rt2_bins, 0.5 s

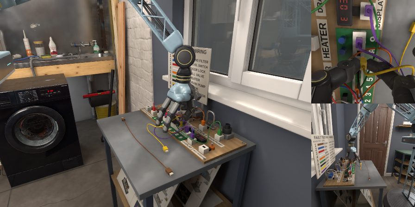R 770 -82 74, -4 1 -100, -100 -4 4, 5, tips 0 -15 175, 30 95 176, 0 13 178, -30 95 176. Base. Camera 354 -707 447, 40 84 -36, 90 -44 -2

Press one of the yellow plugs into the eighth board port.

0 128 128 122 130 128 128 255 128 128 128 128 128 128 128 128 128 128 128 128 128 128 128
